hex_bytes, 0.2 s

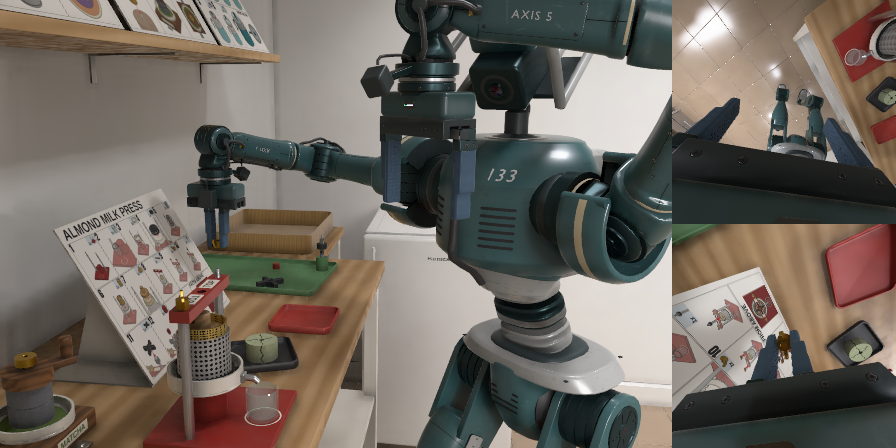R -247 318 1290, 0 100 0, 94 0 -33, 16. L 100 129 718, 0 100 0, -53 0 85, 110. Base. Camera 491, 0 21 98, 100 0 0

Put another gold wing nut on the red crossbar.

5ED93379580B8097B7E6B800800800800800800000800800800
